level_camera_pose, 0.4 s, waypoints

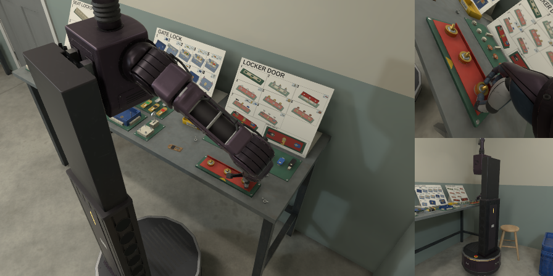R 148 981 805, -1 100 0, 11 0 99, 14, tips 14 21 91, 14 56 92, 6 37 53, -8 34 48, -18 34 43. Base. Camera 1803, 0 68 73, 100 0 0
R537745451499600500511500599014t500500500i500500500m500500500r500500500l500500500 B500500500

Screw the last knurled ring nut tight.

R536745451500600500577500564000t501507498i501493497
